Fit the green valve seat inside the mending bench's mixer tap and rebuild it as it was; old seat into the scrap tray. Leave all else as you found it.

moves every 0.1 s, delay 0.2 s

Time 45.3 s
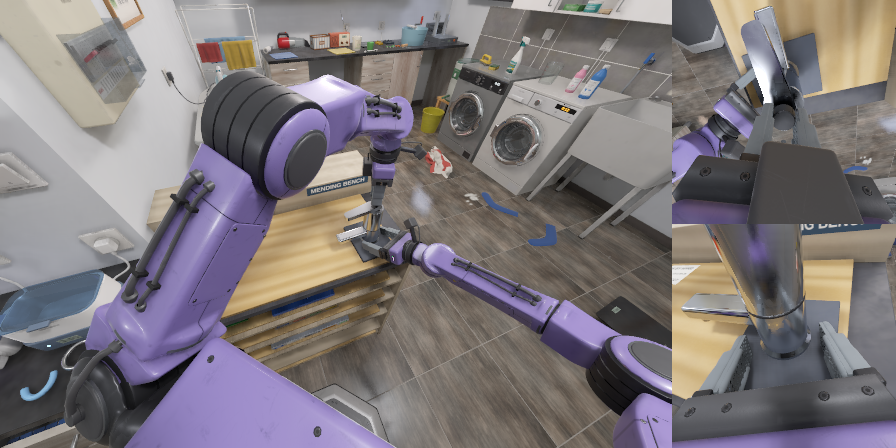C548 R533645363437539567573500569078e607594260 L531607365500600500507500600026e487527299 E526548

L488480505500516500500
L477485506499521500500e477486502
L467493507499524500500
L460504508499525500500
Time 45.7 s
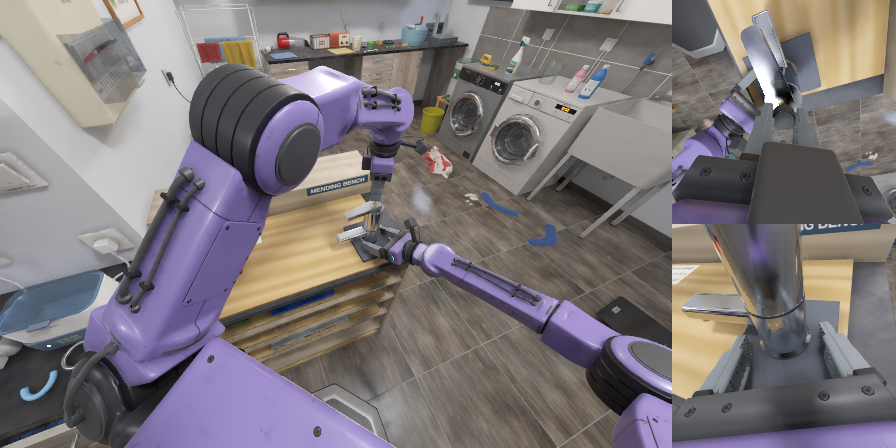C548 R533645363437539567573500569078e607594260 L529601366500600500517500598026e484524298 E526548

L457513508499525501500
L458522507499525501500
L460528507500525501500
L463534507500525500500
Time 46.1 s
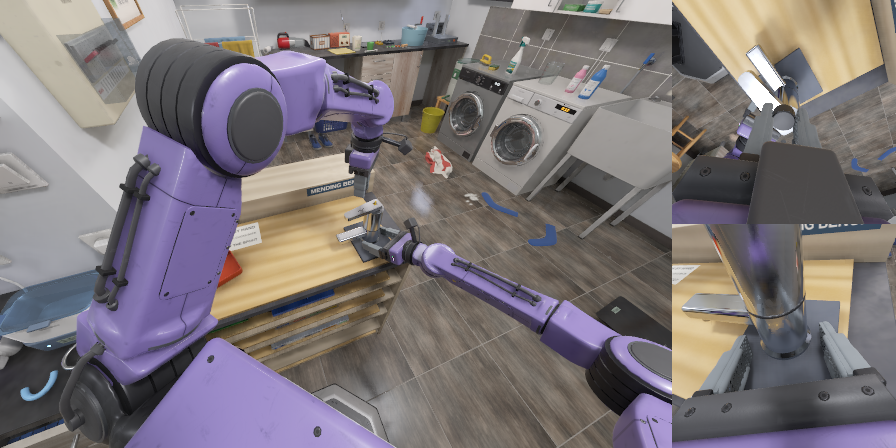C548 R533645363437539567573500569078e607594260 L515602367500600500546500589026e475521300 E526548

L466538506500525500500
L470542506499525500500
L474544506499525500500
L478546505499525500500
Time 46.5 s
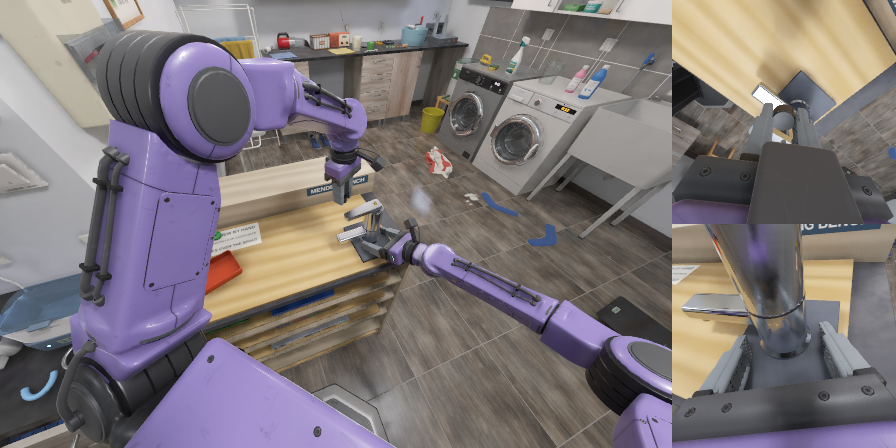C548 R533645363437539567573500569078e607594260 L504613368500600500568500573026e468520303 E526548

L481547505500525500500
L484549504500525500500
L486550504500525500500e489519522
L490551504500525500500e491522523
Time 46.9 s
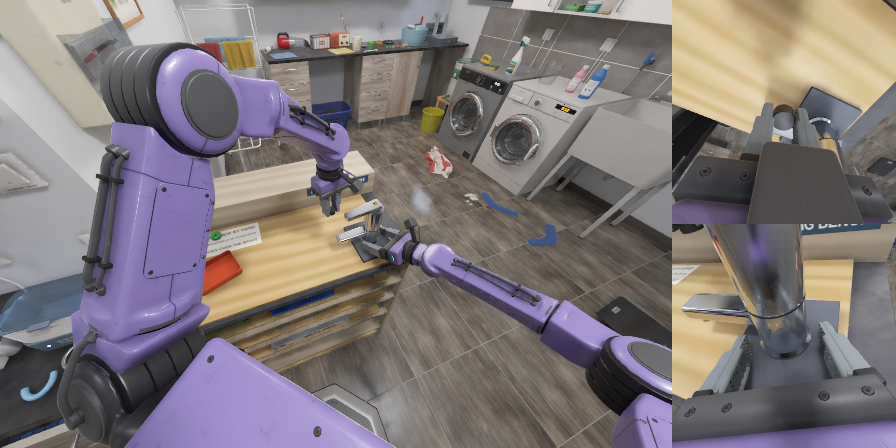C548 R533645363437539567573500569078e607594259 L497627369500600500585500552026e464525310 E526548

L492550503500524500500e493524522
L495547503500523500500e496524520
L497541503500520500500e498522517
L499531503e500517512
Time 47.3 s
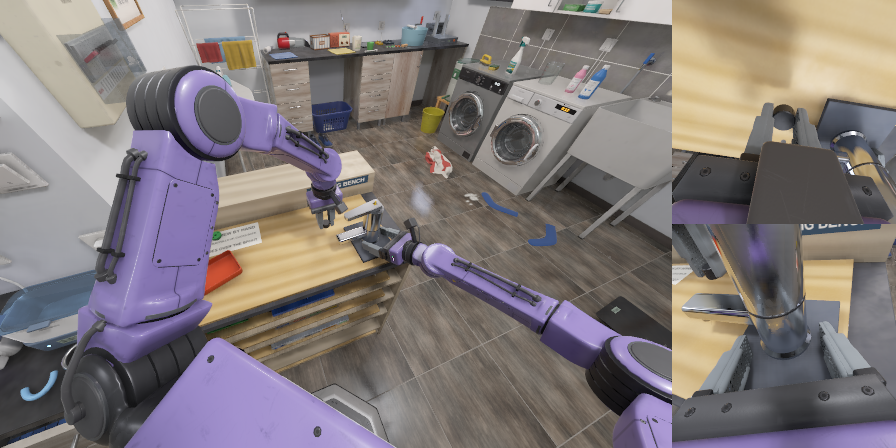C548 R533645363437539567573500569078e607594259 L494640369500600500595500531026e461532316 E526548

L500522503500507500500e501512508
hold
hold
hold
